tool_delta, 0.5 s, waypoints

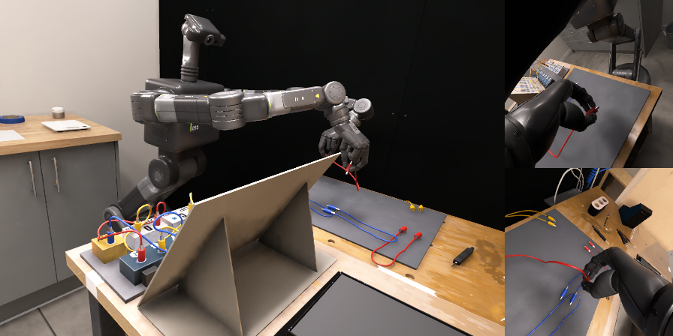R 324 263 894, -3 99 13, 85 9 -52, 7, tips 15 36 124, 23 58 125, 6 58 124, -10 43 56, -22 42 51. L 329 311 1189, -8 100 4, 95 6 32, 9, tips 15 -34 124, 23 -59 125, 6 -57 125, -10 -43 56, -22 -42 51. Base. Camera 1292, 3 32 95, 100 -8 0

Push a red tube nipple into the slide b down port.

R499500500500500500493t502512496i499492497m500494497r500500500l501500500 L455479577493494528491t500490497i500503499m500506498r500500500l501501500 B500500500
